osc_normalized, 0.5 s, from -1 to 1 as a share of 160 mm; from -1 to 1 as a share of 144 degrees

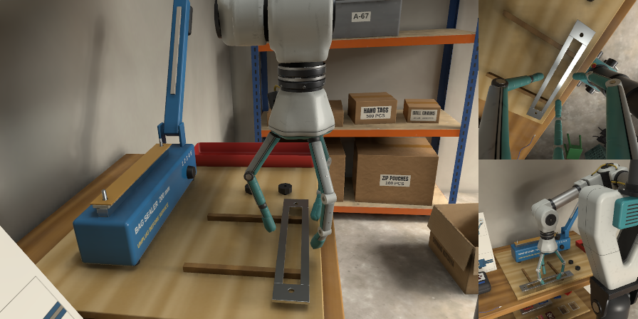R 362 58 50, 0 0 -100, -100 0 0, 71, tips 0 -42 200, 36 21 199, -36 21 199. Base. Camera 351 551 349, 18 -91 -36, -98 -17 -6

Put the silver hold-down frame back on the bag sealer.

[0.003, 0.002, -0.051, 0.000, -0.001, 0.004, 0.18, 0.000, 0.000, 0.000, 0.000, 0.000, 0.000, 0.000, 0.000, 0.000, 0.000, 0.000, 0.000]
